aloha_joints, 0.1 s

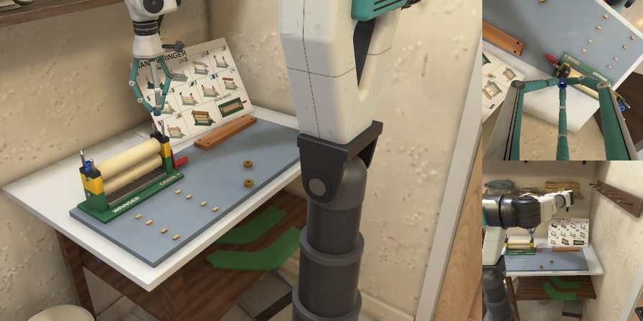R joints 88 32 -98 97 87 -81 -25, 605 -105 229, 0 1 -100, -1 100 1, 15, tips 0 -15 198, 12 6 198, -11 6 199. Torso joints 506. Base. Camera -306 624 706, 56 -67 -49, -77 -63 -3
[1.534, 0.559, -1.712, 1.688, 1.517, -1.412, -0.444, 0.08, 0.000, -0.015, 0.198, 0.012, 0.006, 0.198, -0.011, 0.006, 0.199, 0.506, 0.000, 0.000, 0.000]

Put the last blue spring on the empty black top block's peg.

[1.520, 0.539, -1.719, 1.662, 1.510, -1.410, -0.448, 0.00, 0.000, -0.006, 0.196, 0.001, -0.001, 0.194, 0.001, -0.001, 0.194, 0.506, 0.000, 0.000, 0.000]
